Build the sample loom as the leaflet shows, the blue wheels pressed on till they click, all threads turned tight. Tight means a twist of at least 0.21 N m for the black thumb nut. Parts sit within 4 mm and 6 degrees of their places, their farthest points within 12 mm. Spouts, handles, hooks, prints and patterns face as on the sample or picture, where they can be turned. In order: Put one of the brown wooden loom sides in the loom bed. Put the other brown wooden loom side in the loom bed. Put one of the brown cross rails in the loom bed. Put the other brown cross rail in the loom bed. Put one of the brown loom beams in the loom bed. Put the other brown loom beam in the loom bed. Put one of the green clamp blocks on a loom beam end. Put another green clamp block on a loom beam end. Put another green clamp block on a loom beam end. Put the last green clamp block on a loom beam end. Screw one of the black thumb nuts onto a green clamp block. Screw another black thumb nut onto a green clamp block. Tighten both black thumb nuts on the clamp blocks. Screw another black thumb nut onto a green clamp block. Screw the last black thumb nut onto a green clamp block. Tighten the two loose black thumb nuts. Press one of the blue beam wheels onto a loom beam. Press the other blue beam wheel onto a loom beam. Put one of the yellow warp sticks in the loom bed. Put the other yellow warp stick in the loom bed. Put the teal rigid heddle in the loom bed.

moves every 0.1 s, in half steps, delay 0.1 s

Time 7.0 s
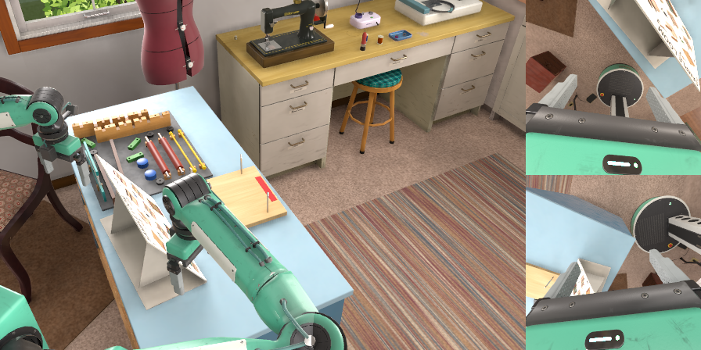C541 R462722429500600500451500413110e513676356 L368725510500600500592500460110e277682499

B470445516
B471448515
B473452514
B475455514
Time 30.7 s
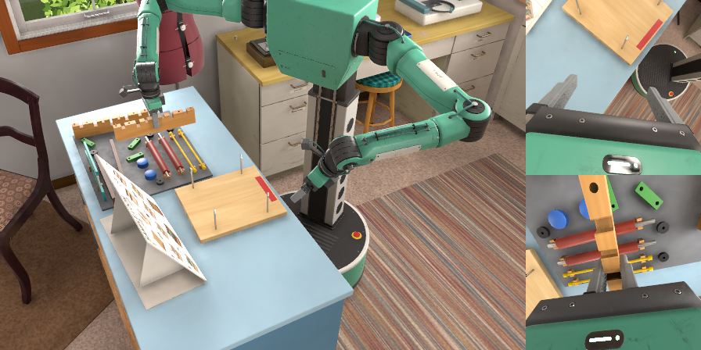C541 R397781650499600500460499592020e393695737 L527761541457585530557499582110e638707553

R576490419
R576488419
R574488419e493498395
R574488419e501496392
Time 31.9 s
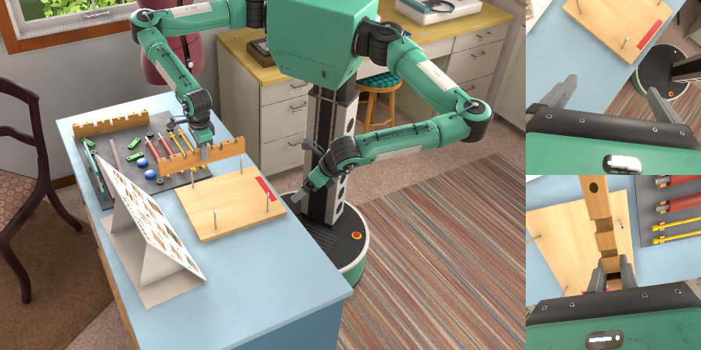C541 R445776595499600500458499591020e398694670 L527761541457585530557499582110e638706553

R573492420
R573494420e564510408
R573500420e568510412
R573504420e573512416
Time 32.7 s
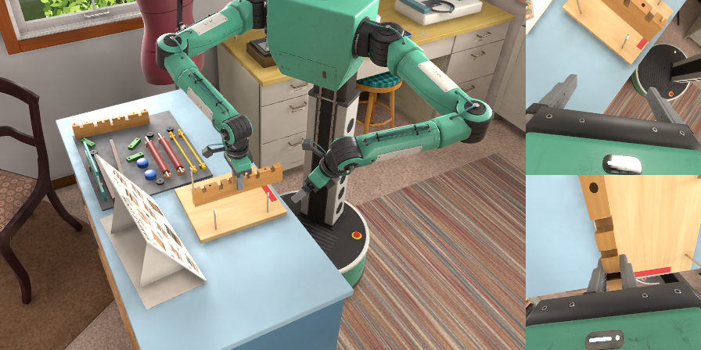C541 R476777561499600500458499591020e425699635 L527761541457585530557499582110e638706553

R500512500
hold
hold
hold
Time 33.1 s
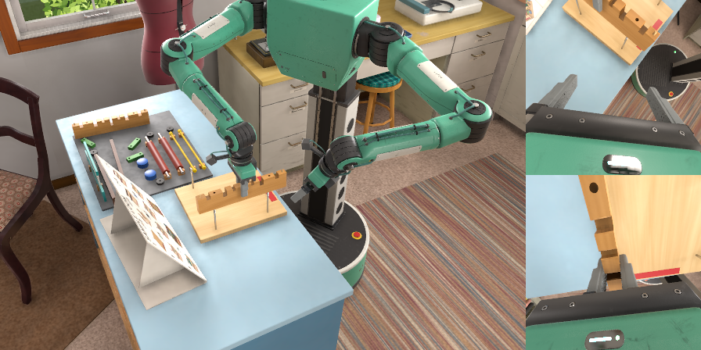C541 R478781559499600500458500591020e427701633 L527761541457585530557499582110e638707553

hold
hold
R498496506
hold
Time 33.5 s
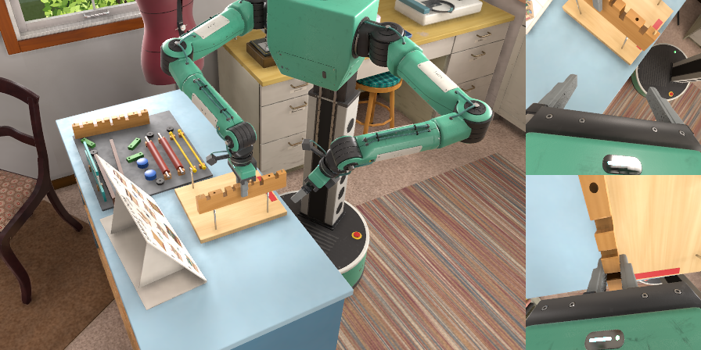C541 R478781558499600500458500591020e427701633 L527761541457585530557499582110e638707553

R496496505
hold
hold
hold
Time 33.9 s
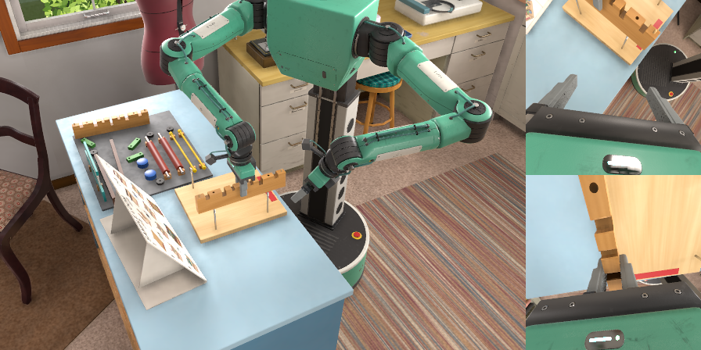C541 R477781559499600500458500591020e427701633 L527761541457585530557499582110e638707553

R499504502
R497512501499500502500
R497514501
R499512502
R498512504
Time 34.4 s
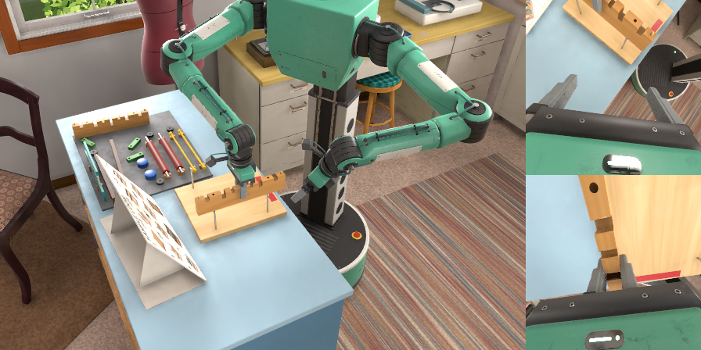C541 R477783558498600500458500591020e427702633 L527761541457585530557499582110e638707553

R498512504
R498510504
hold
hold
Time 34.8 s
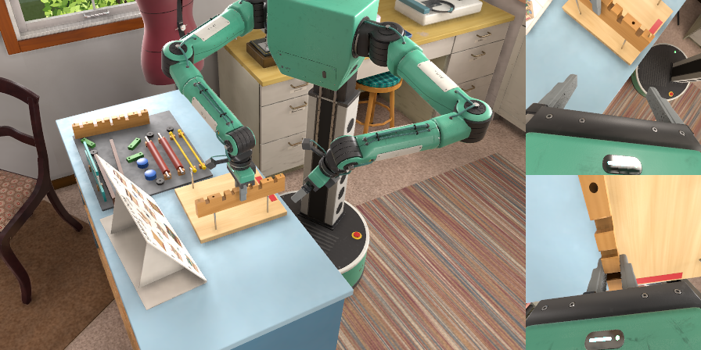C541 R477785558499600499458500591020e428704633 L527761541457585530557499582110e638707553

hold
R498506504
R498508504
R497512503
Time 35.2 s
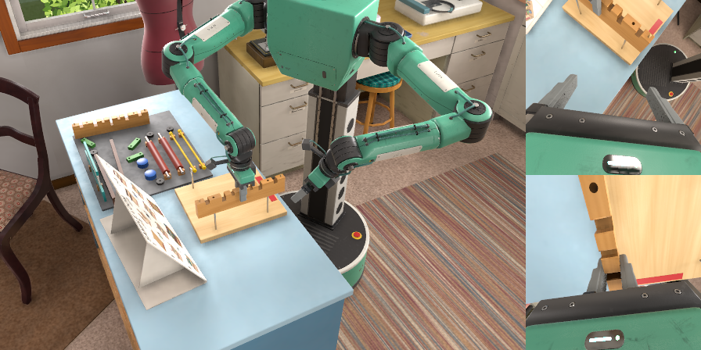C541 R477786558499600499458500591020e428704633 L527761541457585530557499582110e638707553

R497514503
R499514502
R499512502
R500510504
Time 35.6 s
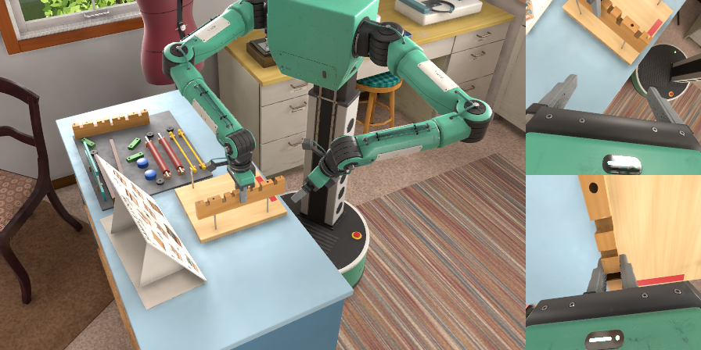C541 R477787558499600500458500591020e428705633 L527761541457585530557499582110e638707553

hold
R498506506
R496508505
R496512505
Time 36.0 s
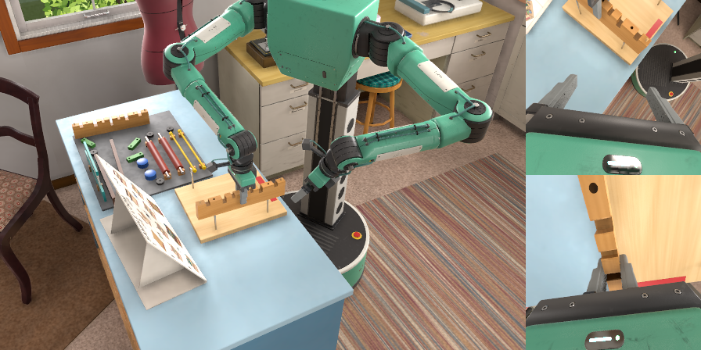C541 R477789558497600499458500591020e428705633 L527761541457585530557499582110e638707553

R497516503
R497524503
R495528502501502498500
R495536502
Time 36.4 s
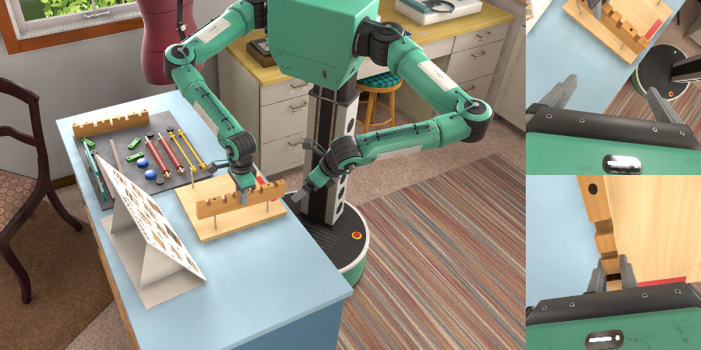C541 R477790558498600499457500590020e429707633 L527761541457585530557499582110e638707553

R497536503
R498528504
R498522504e508510497
R498522504
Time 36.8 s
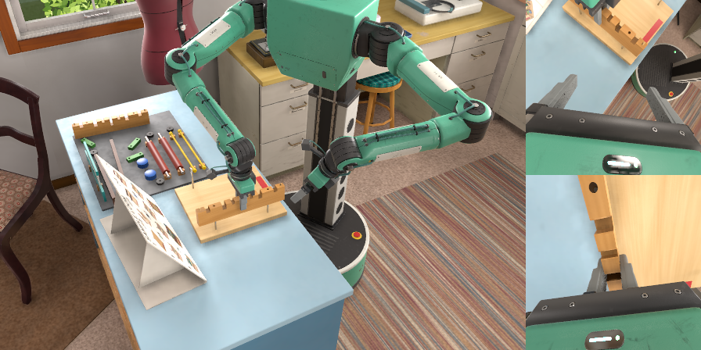C541 R477796558499600499458500591020e429710633 L527761541457585530557499582110e638707553

R498520504
R498514504
hold
hold
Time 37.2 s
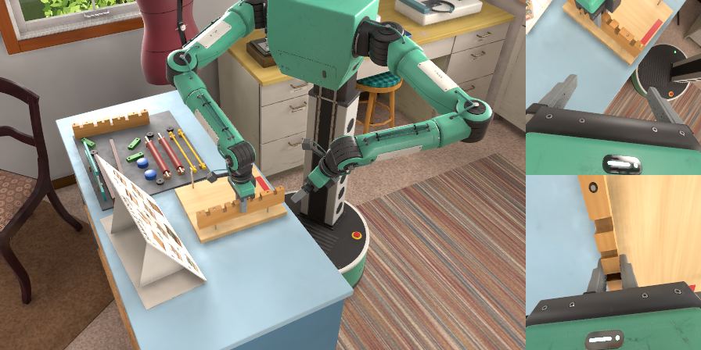C541 R477799558498600499458500591020e430711632 L527761541457585530557499582110e638706553

hold
R498512504
R498522504
R500532504
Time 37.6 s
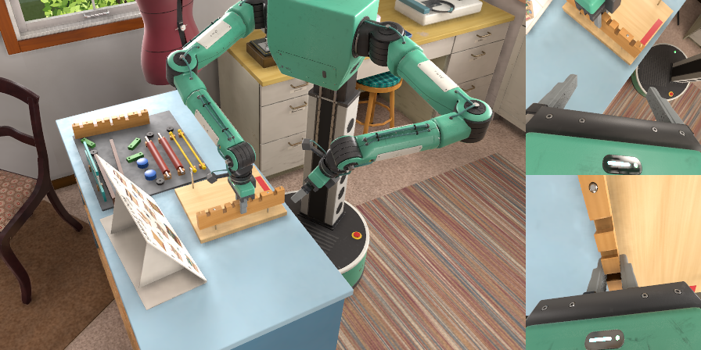C541 R477799558499600499458500591020e430712632 L527761541457585530557499582110e638706553

R500536504
R498532504
R498528504
R498526504
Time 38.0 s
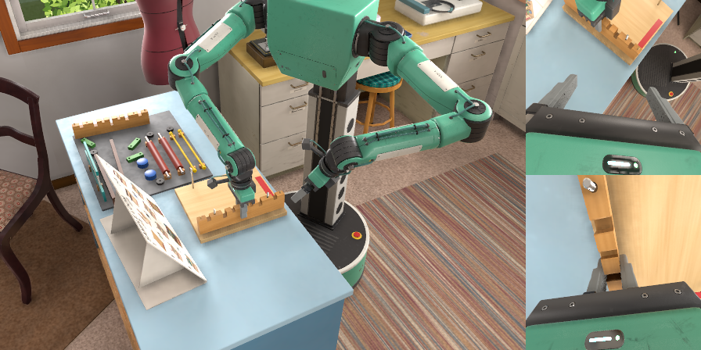C541 R477805558499600500458500591020e432715632 L527761541457585530557499582110e638706553

R498524504
hold
hold
hold
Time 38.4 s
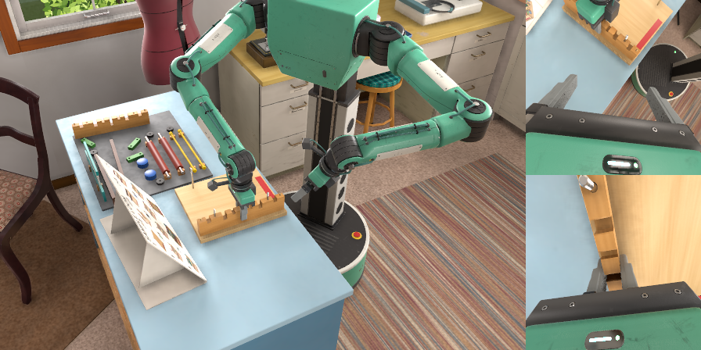C541 R477807558498600499458500591020e432717632 L527761541457585530557499582110e638706553

R498510504
R498502504
R498500504
R498500504500500500510
R498500504500500500508
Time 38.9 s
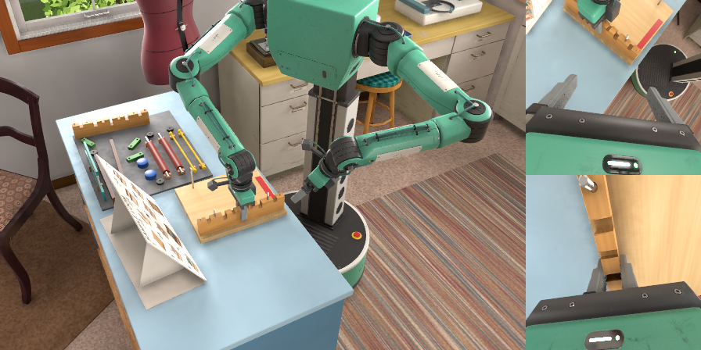C541 R477807558498600499458500591020e432717632 L527761541457585530557499582110e638707553

hold
hold
R500494504e504494495
R500480504e499484497
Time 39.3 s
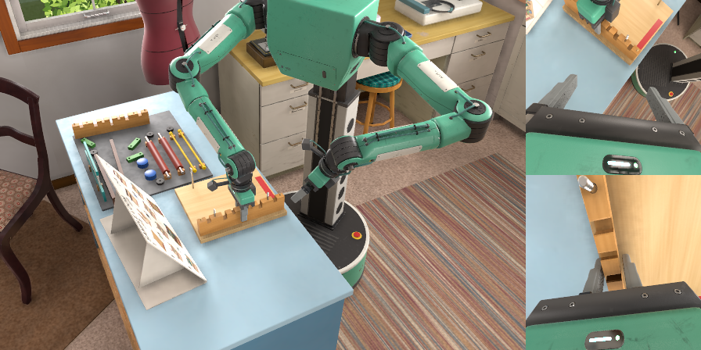C541 R476807558498600499458500591028e432717632 L527761541457585530557499582110e638706553

R499460502
R498432504
R494408508
R476406525e463444521
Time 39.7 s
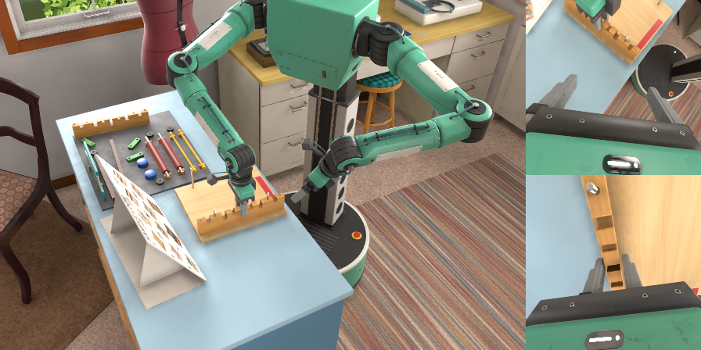C541 R476799559498600499458500591028e430711632 L527761541457585530557499582110e638706553

R454420546e446450540
R438448565e437466556
R426474577e431476570
R420492581e435488575
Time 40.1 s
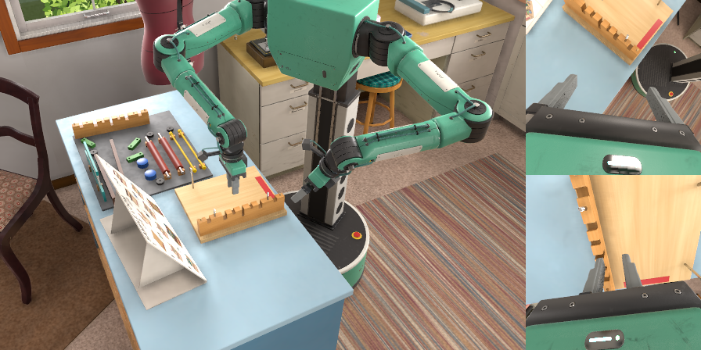C541 R468782567498600499458500591028e418700641 L527761541457585531557499582110e638706553

R420500581503502499500e441492577
R420504581
R421508582500502500500
R422504580
